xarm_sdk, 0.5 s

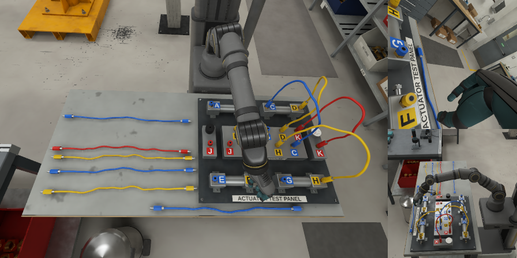R 678 79 922, 11 -5 -99, 82 56 6, 12, tips 13 22 105, 12 56 105, 5 37 62. Base. Camera 754 -136 1482, -44 5 -89, 0 100 5
arm.set_servo_cartesian([677.8, 79.1, 921.6, 176.5, 6.1, 123.9])
arm.set_gripper_position(129)
arm.move_thumb(12.6, 21.8, 104.5)
arm.move_index(12.5, 56.5, 105.0)
arm.move_middle(4.9, 36.8, 62.3)
base.move(0.0, 0.0, 0.0)

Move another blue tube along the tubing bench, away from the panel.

arm.set_servo_cartesian([696.4, -54.1, 916.2, 180.9, 25.0, 107.8])
arm.move_thumb(12.7, 22.5, 104.1)
arm.move_index(12.7, 57.1, 105.1)
arm.move_middle(4.8, 36.7, 61.7)
base.move(0.1, 0.1, 0.0)
